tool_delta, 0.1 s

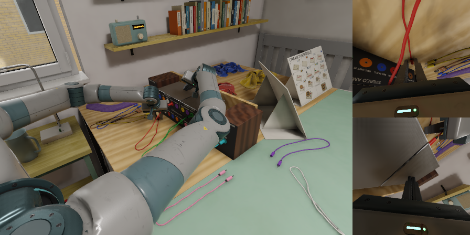R 28 416 974, -31 56 77, -84 -54 6, 0. L -140 577 944, 1 82 57, -100 0 1, 21. Base. Camera 595, -3 53 85, 100 7 0

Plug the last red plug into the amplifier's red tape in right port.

R514489511502504501506 L500500502500500500479 B500500500
